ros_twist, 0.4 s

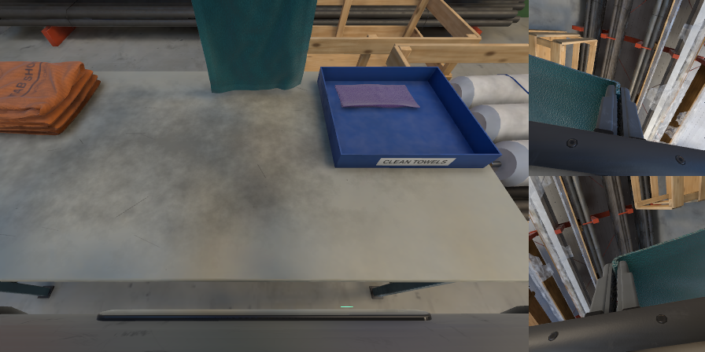R 756 -127 1355, 96 0 -28, -28 0 -96, 4. L 756 181 1353, 96 0 -28, 28 0 96, 3. Base. Head 0 57. Camera 110 0 1339, 54 0 -84, 0 -100 0

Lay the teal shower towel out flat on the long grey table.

right_twist: {linear: {x: -0.147, y: -0.002, z: -0.105}, angular: {x: 0.01, y: 0.33, z: 0.01}}
right_gripper: {position: 0.001}
left_twist: {linear: {x: -0.148, y: -0.001, z: -0.102}, angular: {x: -0.01, y: 0.34, z: -0.01}}
left_gripper: {position: 0.000}
cmd_vel: {linear: {x: 0.000, y: 0.000}, angular: {z: 0.000}}
head: {pan: 0.00, tilt: 0.00}
